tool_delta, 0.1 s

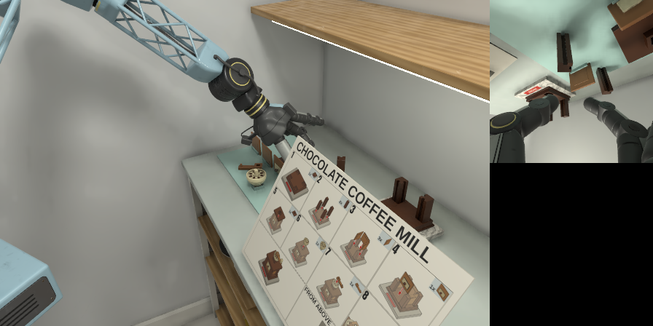R 122 507 825, 64 76 -6, 25 -13 96, 37, tips 0 -31 176, 30 125 157, 0 29 178, -30 125 157. Base. Camera 1438, -4 52 85, 100 8 0

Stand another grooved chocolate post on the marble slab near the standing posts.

R529494490504494508501t500500500i500500500m500500500r500500500 B500500500
